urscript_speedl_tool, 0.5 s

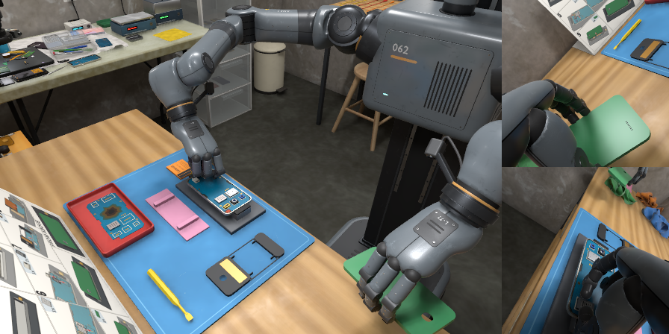R -102 521 653, -1 100 2, 54 2 -84, 0, tips 17 34 108, 25 58 109, 6 44 68, -13 41 60. L 199 444 310, 1 100 0, 89 -1 47, 68, tips 17 -6 124, 28 -90 125, 6 -90 125, -16 -90 121. Camera 1355, 0 61 79, 100 1 0

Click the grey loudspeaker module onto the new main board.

speedl(in_tool([0.000, 0.000, 0.006, 0.00, 0.00, 0.00]), a=5) # right
rq_move(255) # right
set_thumb([0.000, 0.000, 0.000]) # right
set_index([0.000, 0.000, 0.000]) # right
set_middle([0.000, 0.000, -0.009]) # right
set_ring([0.000, 0.004, -0.007]) # right
speedl(in_tool([0.000, 0.000, 0.000, 0.00, 0.00, 0.00]), a=5) # left
rq_move(117) # left
set_thumb([0.000, 0.000, 0.000]) # left
set_index([0.000, 0.000, -0.002]) # left
set_middle([0.000, 0.000, 0.000]) # left
set_ring([0.000, 0.000, 0.000]) # left
